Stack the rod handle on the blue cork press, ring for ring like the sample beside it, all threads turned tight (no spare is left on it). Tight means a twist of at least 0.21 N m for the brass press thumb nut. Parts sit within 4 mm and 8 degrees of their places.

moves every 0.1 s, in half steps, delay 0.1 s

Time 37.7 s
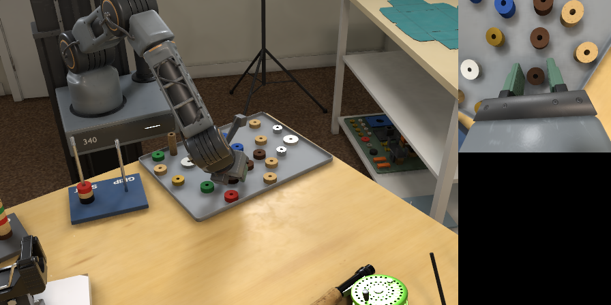C533 R495677501525576560593500462042e444581520

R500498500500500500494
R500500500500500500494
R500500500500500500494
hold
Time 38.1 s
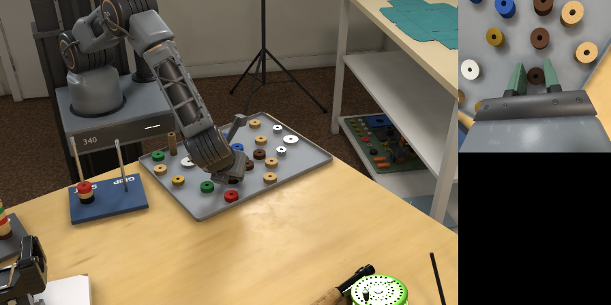C533 R495677501524576560593500462031e444581520

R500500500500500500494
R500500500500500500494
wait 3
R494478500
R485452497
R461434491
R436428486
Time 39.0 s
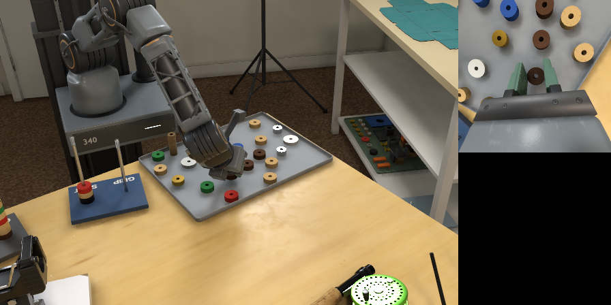C533 R493670501525576560593500462031e440574522

R421426483
R416426484
R415430483
R414430481
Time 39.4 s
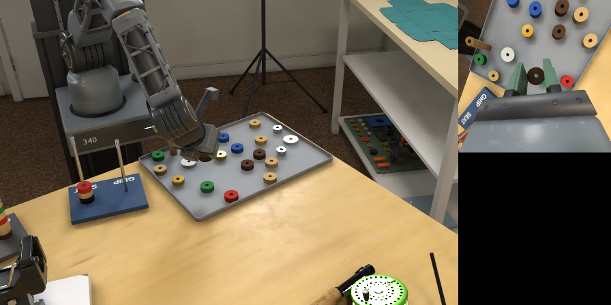C533 R478656498525576560592499462031e430565525

R414430481
R413430484
R413430484
R411434481
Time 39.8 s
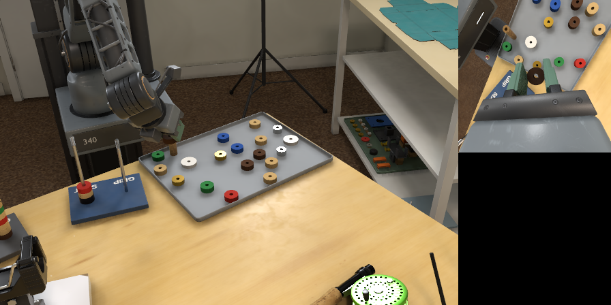C533 R459641494525576560592499462031e419557531

R407444479
R401454479
R395470478
R391484477
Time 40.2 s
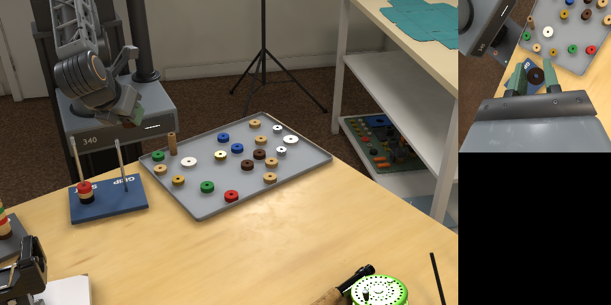C533 R439628490525576560592499462031e410553535

R394496477
R401504479
R429516484
R461526491
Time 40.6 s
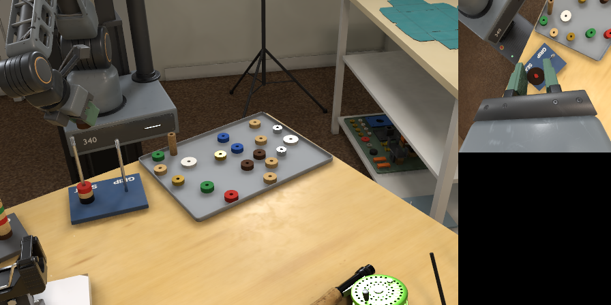C533 R417626486525576560593499462031e402553533

R486520496
R496508498498500501500
hold
hold
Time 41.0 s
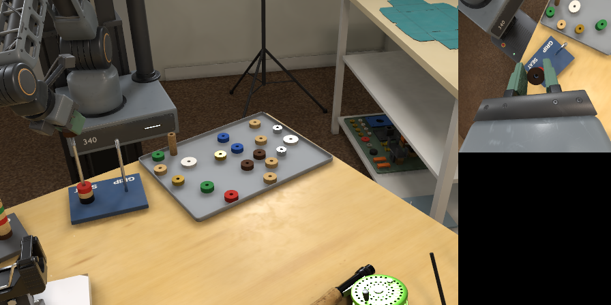C533 R412630485524576560593500462031e401554531

R500502500
R500504500
R500508500
R500510500
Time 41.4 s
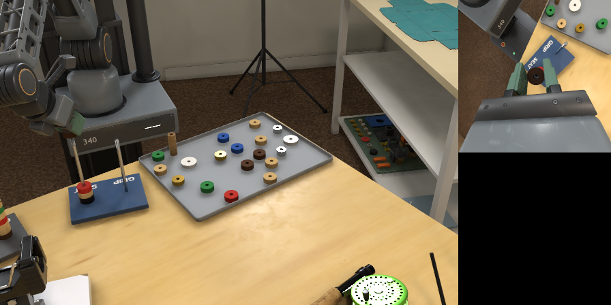C533 R412631485524577560593500462031e401554531

R500510500
R500510500
R500508500
hold
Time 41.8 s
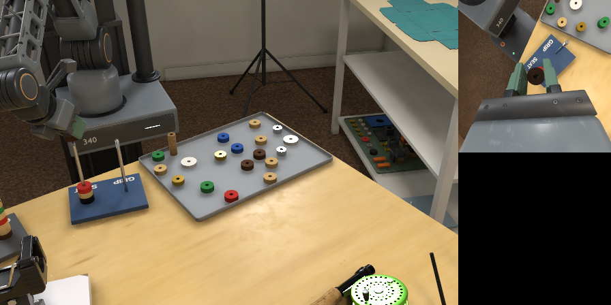C533 R412633485524576560593500462031e401555530

hold
hold
R500526500
R500556500
R499580498
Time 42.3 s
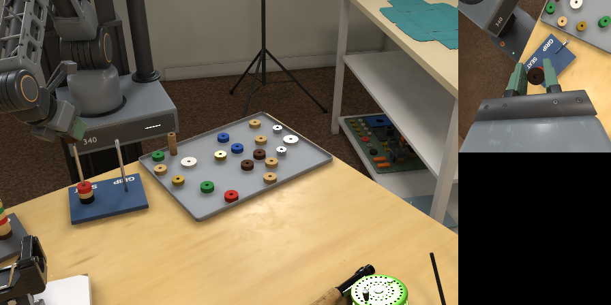C533 R412635485524577559593500462031e401555529

R499592498
R500592500
R500584500
R500562500
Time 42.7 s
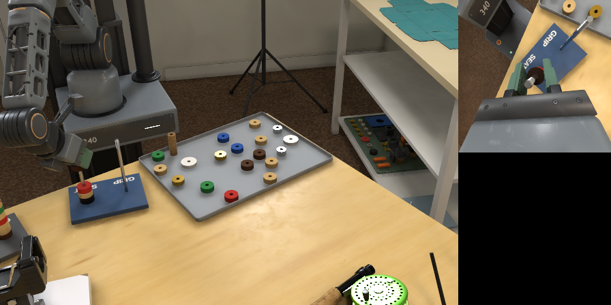C533 R412654485524576560593500462030e401562521

R500538500500500500512
R500518500
hold
hold
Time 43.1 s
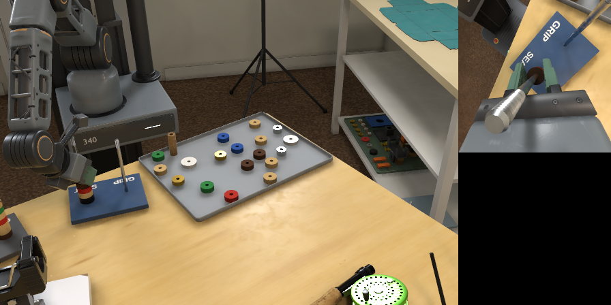C533 R412664485524576560593500462030e401567516

hold
hold
hold
hold
R500476500
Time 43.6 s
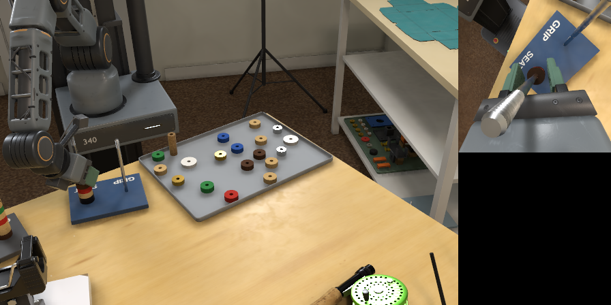C533 R412664485524576560593500462042e401566516

R500448500
R500418500
R500398500
R501390502
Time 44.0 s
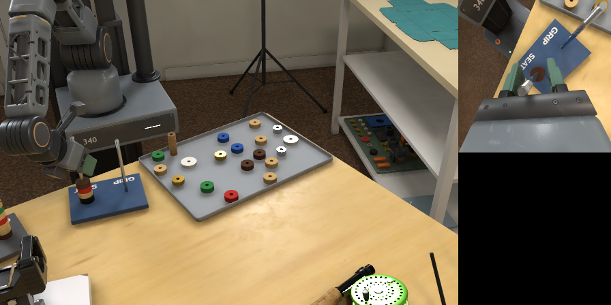C533 R412653485524576560593500462042e401562521

R507390505500500500494
R529402512
R558422522
R585454533
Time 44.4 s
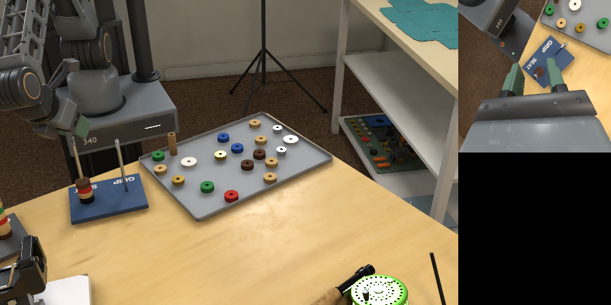C533 R414630486524577559593500462042e402554532

R600480538
R604494540
R606500539
R604508540
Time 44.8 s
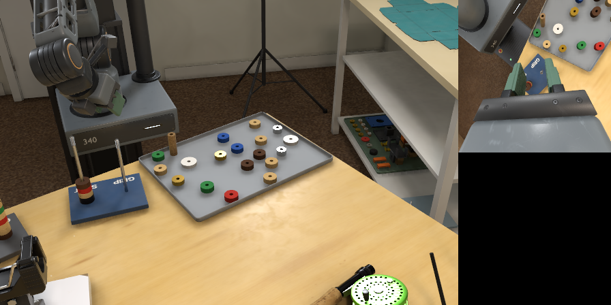C533 R434624493524577560593500462036e408550540

R604516540
R603526538
R602536537
R601544535
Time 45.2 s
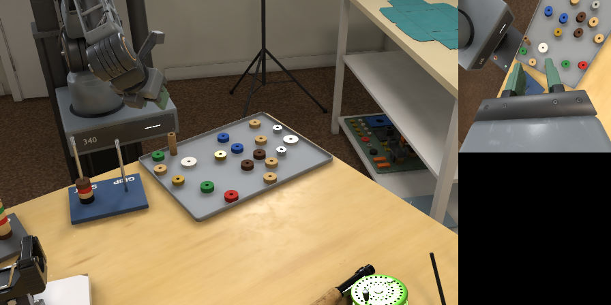C533 R457627502524577560593500463036e415550542

R599548537
R596550536
R596550536
R598550535
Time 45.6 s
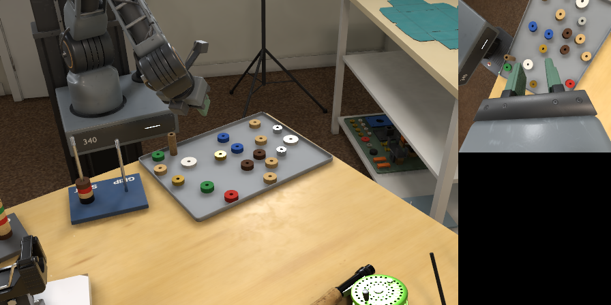C533 R478636510524577560593500463036e424554539

R598550535
R596552536
R596552536
R597552534
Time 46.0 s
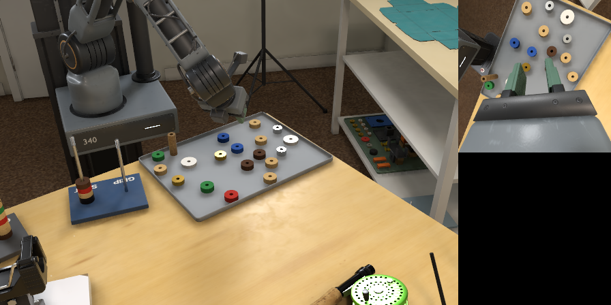C533 R499647517524577560593501462036e437561537

R595552535
R591552533
R583552530
R555552519
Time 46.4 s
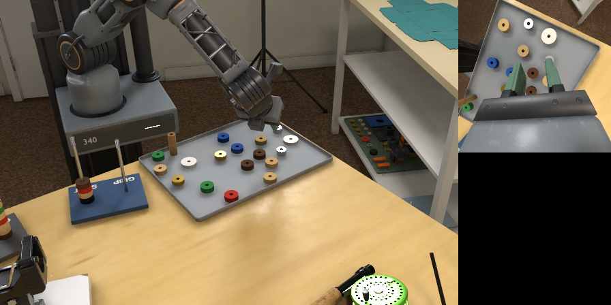C533 R519658525524577560593501462036e450571537

R526548509
R507530502
hold
hold
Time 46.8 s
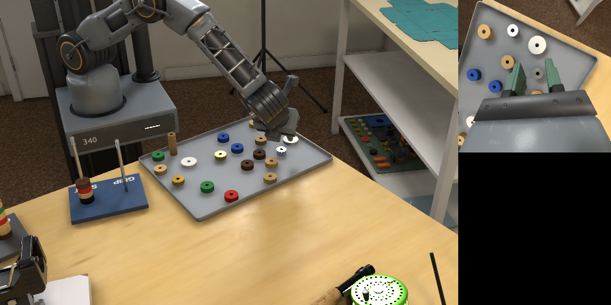C533 R527667528524577560593500462036e457579536

hold
R500524500
R501544502
R501548502
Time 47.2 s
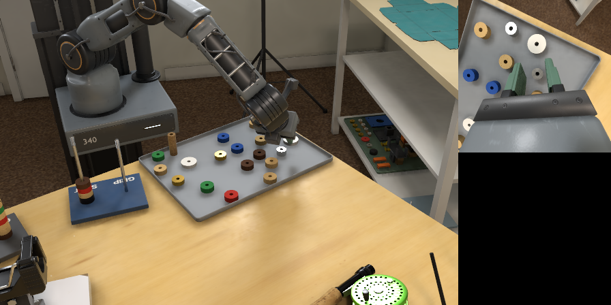C533 R526670528524577560593500462036e457580536

R500538500
R500522500
hold
hold
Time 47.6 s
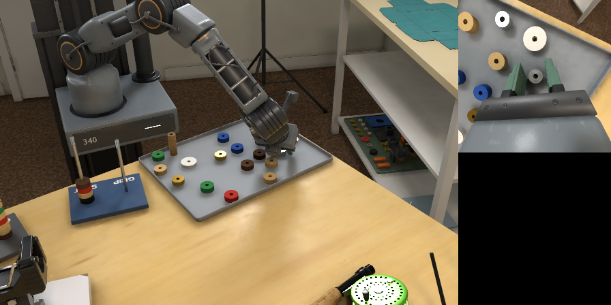C533 R527677528524577560593500462036e459585535

R499498498500500500494
R499500498
R500500500
hold
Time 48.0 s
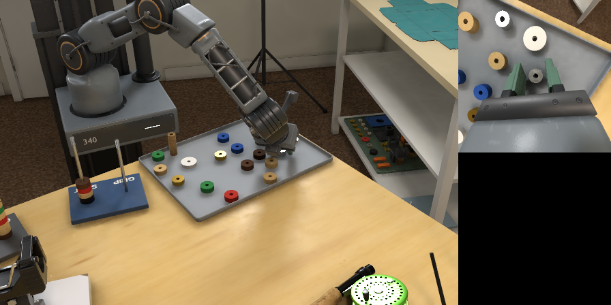C533 R527677528524577560593500462036e459585535

R500500500500500500494
R500500500500500500494
R500500500500500500494
R500500500500500500494
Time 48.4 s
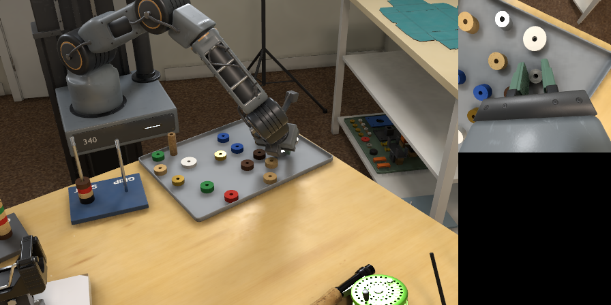C533 R527677528524577560593500462024e459585535

hold
R500500500500500500494
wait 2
R493478498
R485454494
R457440484
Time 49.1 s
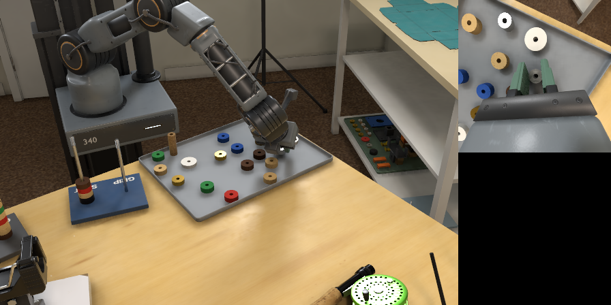C533 R526674528524577559592500462024e459584535

R431440474
R416440469
R412444467
R409446464
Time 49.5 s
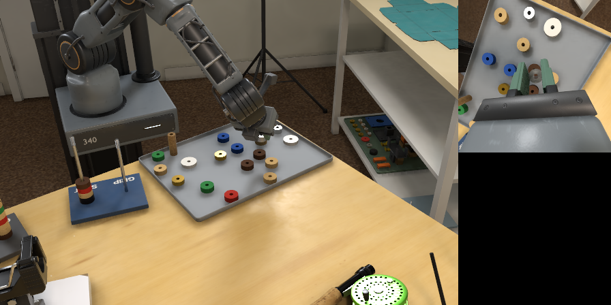C533 R509659521525577559592500462024e446568535

R408446465
R408446465
R409446467
R408446465
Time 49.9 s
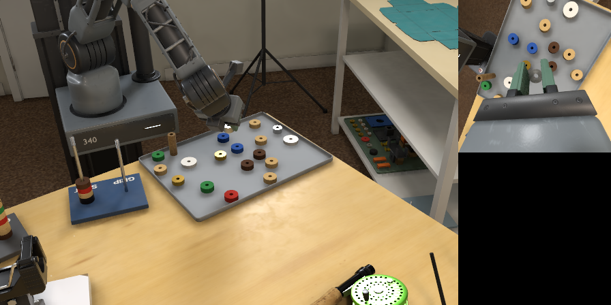C533 R492649515525577559592500462024e435561536

R409446464
R409446464
R408448465
R408450465
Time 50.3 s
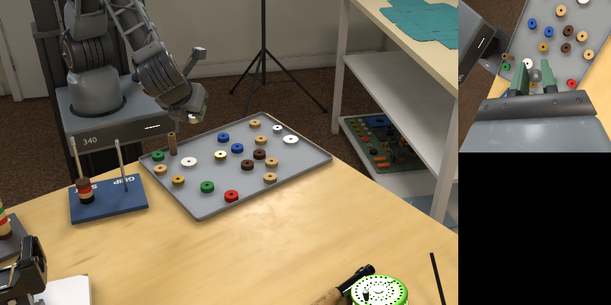C533 R472637507525576559592500462024e423554538

R407452464
R404460464
R400470462
R398482460
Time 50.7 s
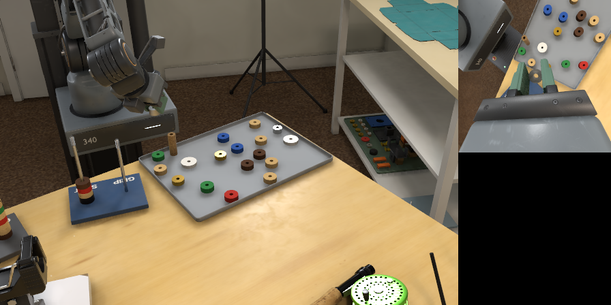C533 R452628500525576559592500462024e414550541

R397490459
R397498459
R397504459
R398504460
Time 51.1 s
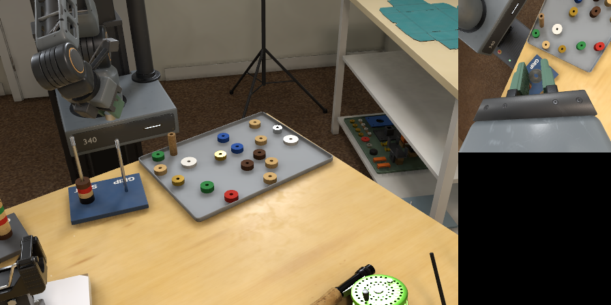C533 R430626491525576560592500462024e407551538

R407506464
R434516475
R464526486
R486518493
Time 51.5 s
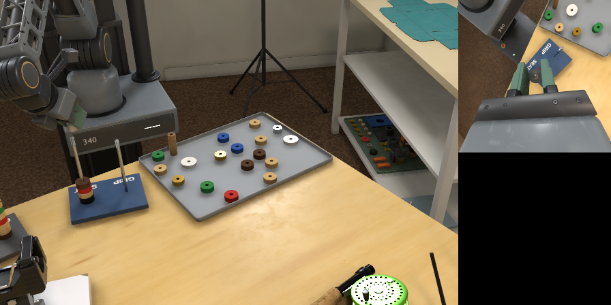C533 R413628485525576560593500462024e401553533

R495506497
hold
hold
R500502500
R500504500
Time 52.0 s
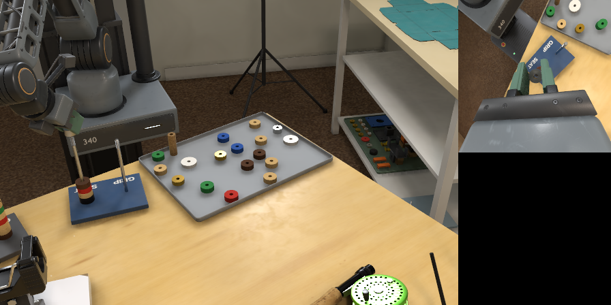C533 R412630485524576560593500462024e401554531

R500506500
R500508500
R500510500
R500510500
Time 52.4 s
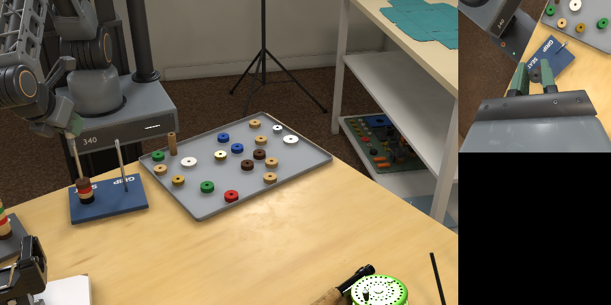C533 R412631485524576560593500462024e401555531

R500510500
hold
hold
hold
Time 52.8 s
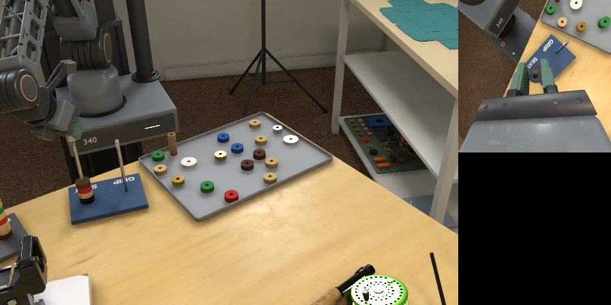C533 R412633485524576560593500462024e401555530

R500524500
R500550500
R499572498
R499584498
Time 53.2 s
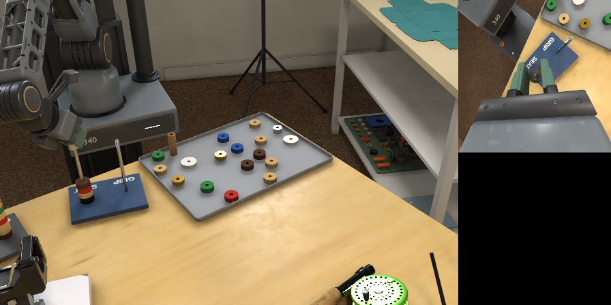C533 R412640485524576560593500462024e401557528

R500584500
R500574500
R500554500
R500534500500500500511
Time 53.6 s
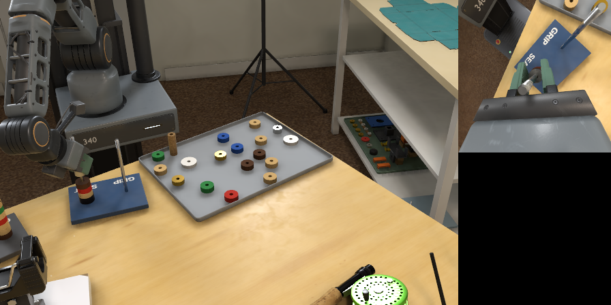C533 R412657485524576560593500462024e401563520

R500516500
hold
hold
hold
